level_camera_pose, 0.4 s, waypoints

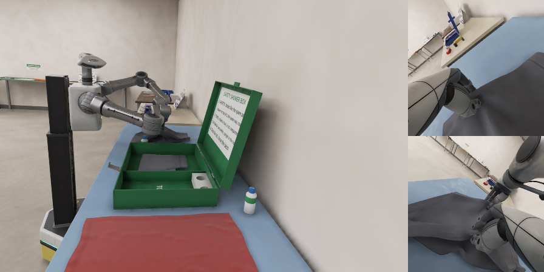R -295 480 1743, -3 99 10, -29 -10 95, 0, tips 18 47 132, 25 60 135, 8 57 134, -11 53 132. L -326 479 1928, 2 100 -8, 18 -8 -98, 0, tips 19 -50 130, 20 -66 135, 6 -65 134, -11 -61 132. Base. Camera 557, 2 26 96, 100 -8 0
R426620686497599510471490595000t500500500i500500500m500500500r500500500 L418620732502600492518492402000t500500500i500500500m500500500r500500500 B500500500

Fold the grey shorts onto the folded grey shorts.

R426627689498600505471494595000t505537478i495475487m498489494 Lt503470482i502526489m501510495
